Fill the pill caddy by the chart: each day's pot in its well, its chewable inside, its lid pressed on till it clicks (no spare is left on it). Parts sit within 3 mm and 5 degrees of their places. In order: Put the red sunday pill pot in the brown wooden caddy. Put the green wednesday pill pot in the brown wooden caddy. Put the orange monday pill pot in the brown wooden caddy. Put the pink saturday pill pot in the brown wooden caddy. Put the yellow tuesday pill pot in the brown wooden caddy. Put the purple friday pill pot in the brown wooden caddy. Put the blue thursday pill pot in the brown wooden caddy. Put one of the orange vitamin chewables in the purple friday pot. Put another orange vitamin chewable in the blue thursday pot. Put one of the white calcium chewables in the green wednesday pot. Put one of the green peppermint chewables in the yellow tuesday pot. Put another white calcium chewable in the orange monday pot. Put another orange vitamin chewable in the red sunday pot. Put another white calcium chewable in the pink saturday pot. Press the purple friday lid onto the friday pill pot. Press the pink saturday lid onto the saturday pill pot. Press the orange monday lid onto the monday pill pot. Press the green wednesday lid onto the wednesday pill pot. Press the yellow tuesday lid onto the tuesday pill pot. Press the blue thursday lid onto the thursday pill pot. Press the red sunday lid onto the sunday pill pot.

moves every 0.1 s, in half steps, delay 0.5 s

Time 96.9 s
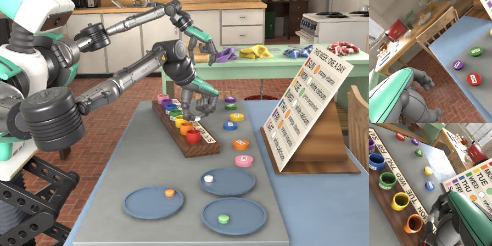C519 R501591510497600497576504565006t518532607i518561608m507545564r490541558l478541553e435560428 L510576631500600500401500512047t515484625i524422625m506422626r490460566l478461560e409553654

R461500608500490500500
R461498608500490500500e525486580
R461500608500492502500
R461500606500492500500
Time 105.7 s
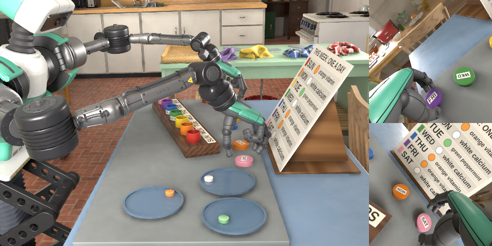C519 R528597473500600500595500530055t515512625i524582626m506582625r490540566l479539559e432563425 L534603603500600499401500512038t515481625i524428626m506427626r490460566l478461560e432554641

L498450498m500516494r500500497l501500498
L483428489l500500498e490472503
L464420477r500500497l500500498
L441432463
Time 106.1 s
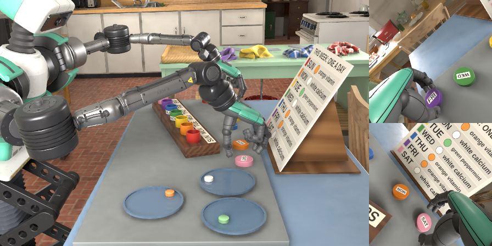C519 R528597473500600500595500530055t515512625i524582626m506582625r490540566l479539559e432563425 L534603603500600499401500512035t515479624i524429625m506428625r490460564l479461558e432554640

L422456453i498517496r499500497l500499498
L411476447
L409486446
L407492444r500499499l500499498e469494517
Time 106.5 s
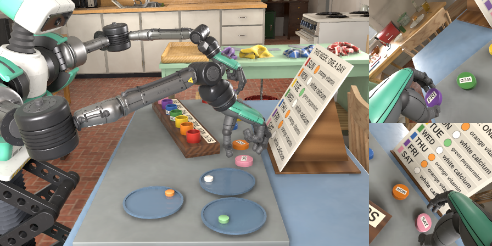C519 R528598473500600500595500530055t515512625i524582626m506582625r490540566l479539559e432563425 L533594602500600499401501512034t515478624i524429625m506428625r491460561l479461556e431551641

L407494444
L407496442
L407496444r500499499l500499499
L409496446
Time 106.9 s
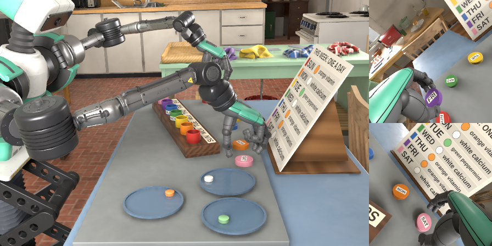C519 R528597473500600501595500530055t515512625i524582626m506582625r490540566l479539559e432563425 L518584593501600500401501512034t515478624i525429625m507428625r490460558l479460553e424549645

L415498447
L434506460t504470490i497516495m499516495r500498499e496492500
Re498494498 L455510472e498492498
L477508486
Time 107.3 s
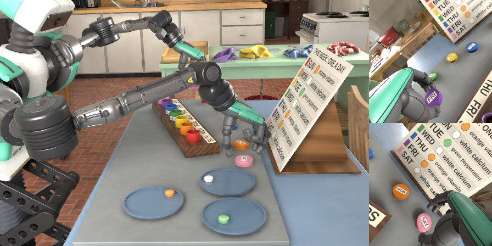C519 R528597473500600501595500530055t515512625i524582626m506582625r490540566l479539559e432563425 L499583582501600500401501512034t515478624i525430626m507428625r490459557l478459551e418548649

hold
hold
hold
L500518498486500503500
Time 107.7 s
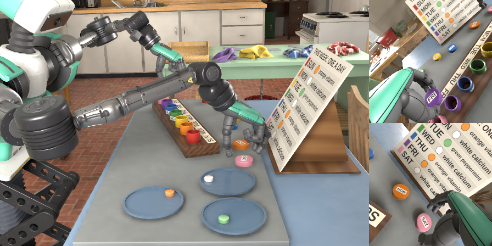C519 R528597473500600500595500530055t515512625i524582626m506582625r490540566l479539559e432563425 L482582572501600500401501512034t515478624i525430626m507428625r490458556l478458551e417547650

L498534496474500504500
L498534498472498504500
L498520498476498502500
L498510496486500501500
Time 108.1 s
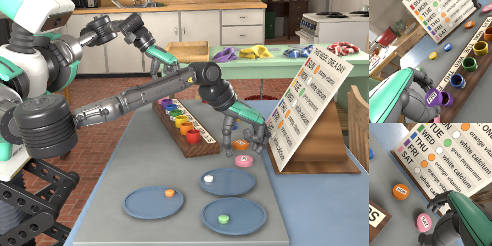C519 R528597473500600500595500530055t515512625i524582626m506582625r490540566l479539559e432563425 L479584570500600500401501512034t516478624i524430625m506429625r490457556l478458551e417547649

L497504494
L499500494
L499500494502500500500
L499502494510500497500
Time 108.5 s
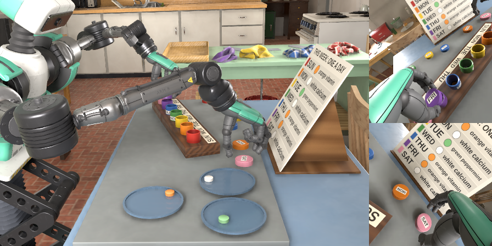C519 R528597473500600500595500530055t515512625i524582626m506582625r490540566l479539559e432563425 L479589569498599484401500511034t516478624i524430625m506429625r490457556l478458551e413551652

L499504494520500496500
L499508494528500498500
L499508494528500498500
L500506496520500498500
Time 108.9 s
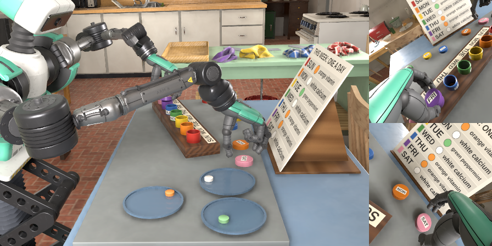C519 R528597473500600500595500530055t515512625i524582626m506582625r490540566l479539559e432563425 L479590568498598480401500512034t516478624i524430625m506429625r490457556l478458551e411553653

L498506500
hold
hold
L500498500t502468490m500514495
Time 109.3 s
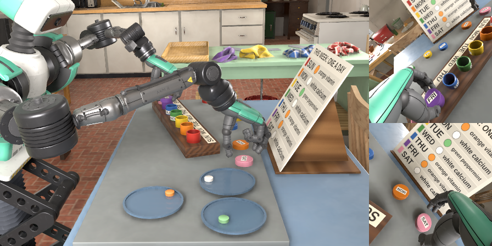C519 R528597473500600500595500530055t515512625i524582626m506582625r490540566l479539559e432563425 L479591567500600495401500512034t516478624i524430625m506429625r490457556l478458551e416550650

L500490502496500502500
L501484508484500503500
L501484516474500502500
L499492514480500502500
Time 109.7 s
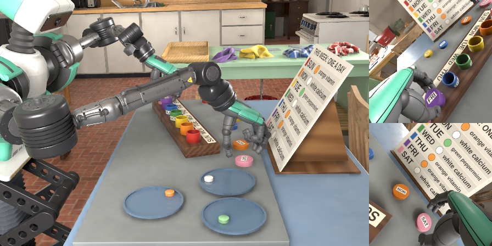C519 R528597473500600500595500530055t515512625i524582626m506582625r490540566l479539559e432563425 L479591567501600501401501512034t516479624i524430625m506429625r490457556l478458551e419548648

hold
hold
hold
L500498500
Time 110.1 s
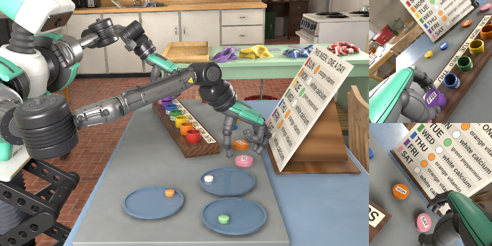C519 R528598473500600501595500530055t515512625i524582626m506582625r490540566l479539559e432563425 L479589568499600494401500512034t515479624i524430625m506429625r490457556l478458551e418549649

L500500500498500500500
L502506500490500501500
L502512500482500502500
L502510500486500501500
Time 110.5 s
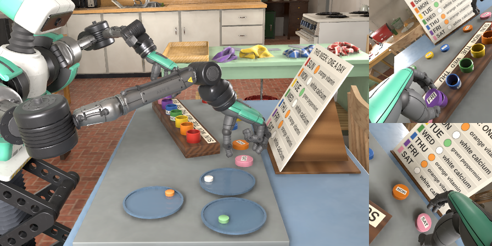C519 R528597473500600501595500530055t515512625i524582626m506582625r490540566l479539559e432563425 L479588569499599488401500512034t515479624i524430625m506429625r490457556l478458551e413552652

L500504496
L499500492e504494498
L499502492502500498500e506492497
L497502494510500497500e513488491
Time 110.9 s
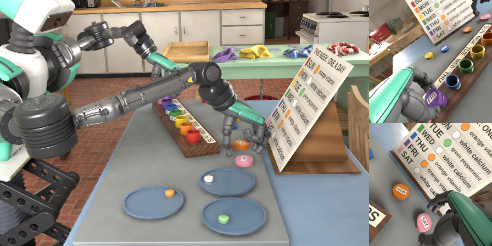C519 R528597473500600501595500530055t515512625i524582626m506582625r490540566l479539559e432563425 L480589568498599484401500512034t515479624i524430625m506429625r490457556l478458551e413552652

L498506496520500498500
L499508494528500498500
L501508494530500495500
L500506498520500496500
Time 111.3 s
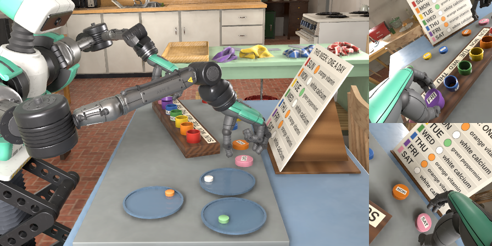C519 R528597473500600500595500530055t515512625i524582626m506582625r490540566l479539559e432562425 L480590567498598479401500512034t515479624i524430625m506429625r490457556l478458551e411553653

hold
L500506502t505468490
hold
hold
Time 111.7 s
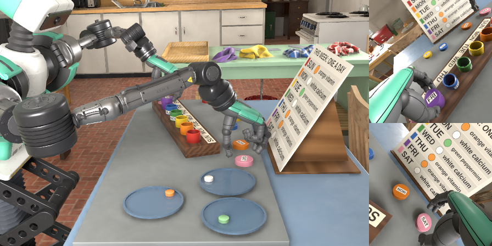C519 R528597473500600500595500530055t515512625i524582626m506582625r490540566l479539559e432562425 L480591567500600494401501512034t515478624i524430625m506429625r490457556l478458551e416550651

L500498500
L500490502498500502500
L501486510486500503500
L501486516474500502500
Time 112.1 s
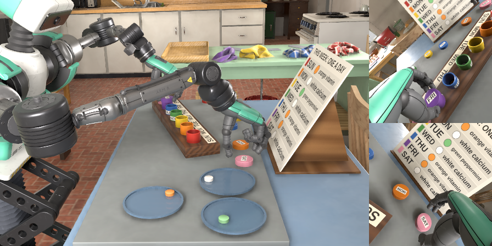C519 R528597473500600500595500530055t515512625i524582626m506582625r490540566l479539559e432562425 L480591567501600500401501512034t515478624i524430625m506429625r490457556l478458551e419549648

L499490512478500502500
hold
hold
hold
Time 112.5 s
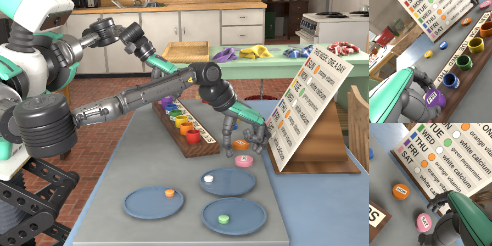C519 R528598473500600500595500530055t515512625i524582626m506582625r490540566l479539559e432562425 L480590567500600499401500512034t516479624i524430625m506429625r490457556l478458551e419548648

L500500500
L500500502498500500500
L500508502490500501500
L498514502484500501500
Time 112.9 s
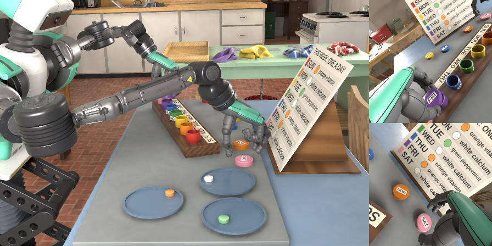C519 R528597473500600500595500530055t515512625i524582626m506582625r490540566l479539559e432562425 L480588569499599487401501512034t516479624i524430625m506429625r490457556l478458551e413551652

L498512500486500501500t502468490i497516496
L498504496
L499500494
L499500492502500500500
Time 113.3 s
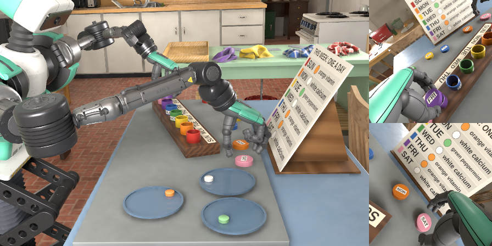C519 R528597473500600500595500530055t515512625i524582626m506582625r490540566l479539559e432562425 L480588569499599486401501512034t516479624i524430625m506429625r490457556l478458551e413552652

L499502494510500499500
L498504496520500498500e529480485
L500506496528500498500
L500506496530500495500
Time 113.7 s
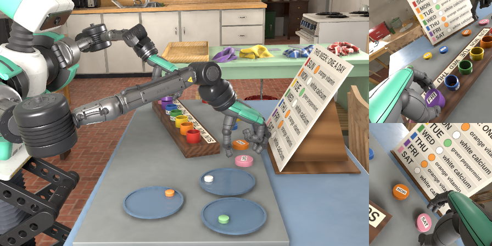C519 R528597473500600500595500530055t515512625i524582626m506582625r490540566l479539559e432562425 L479590568498598478401501512034t516478624i524430625m506429625r490457556l478458551e410554654

L500504498520500496500
hold
hold
hold
